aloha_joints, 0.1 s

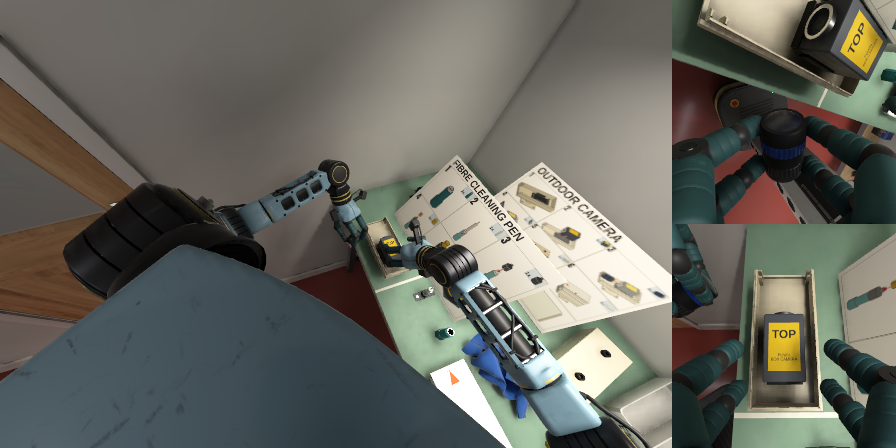R joints 35 20 -69 97 33 -58 101, 441 74 149, 31 48 -82, 84 -54 0, 62, tips 19 -39 131, 19 39 131, -19 39 131, -19 -39 131. L joints 9 32 -16 91 65 -93 96, 400 211 119, -16 -50 -85, -11 -85 52, 27, tips 19 21 130, 19 -22 131, -19 -22 131, -19 21 130. Torso joints 915. Base. Head 39 59. Camera 107 45 749, 40 33 -86, 63 -78 0
[0.157, 0.566, -0.273, 1.587, 1.138, -1.627, 1.679, 0.24, 0.019, 0.021, 0.130, 0.019, -0.022, 0.131, -0.019, -0.022, 0.131, -0.019, 0.021, 0.130, 0.605, 0.347, -1.202, 1.697, 0.577, -1.009, 1.756, 0.55, 0.019, -0.039, 0.131, 0.019, 0.039, 0.131, -0.019, 0.039, 0.131, -0.019, -0.039, 0.131, 0.915, 0.000, 0.000, 0.000, 0.681, 1.023]

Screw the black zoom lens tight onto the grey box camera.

[0.409, 0.465, -0.399, 1.394, 0.953, -1.761, 2.065, 0.11, 0.019, 0.001, 0.122, 0.019, 0.010, 0.116, -0.019, 0.009, 0.116, -0.019, -0.009, 0.116, 0.604, 0.349, -1.202, 1.698, 0.578, -1.008, 1.756, 0.55, 0.019, -0.039, 0.131, 0.019, 0.039, 0.131, -0.019, 0.039, 0.131, -0.019, -0.039, 0.131, 0.915, 0.000, 0.000, 0.000, 0.681, 1.023]
